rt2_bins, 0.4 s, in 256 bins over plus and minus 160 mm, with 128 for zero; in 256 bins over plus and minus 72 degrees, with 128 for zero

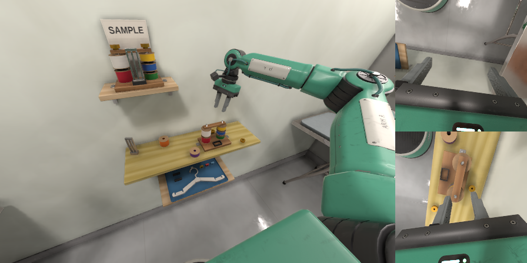R 631 -343 206, 3 20 -98, 92 39 10, 38. L 365 437 175, 0 0 -100, 0 100 0, 110. Base. Head -21 38. Camera 134 -31 511, 73 -29 -62, -36 -93 0

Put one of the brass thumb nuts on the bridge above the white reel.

0 152 126 109 122 123 155 168 128 128 128 128 128 128 0 128 128 128 128 128
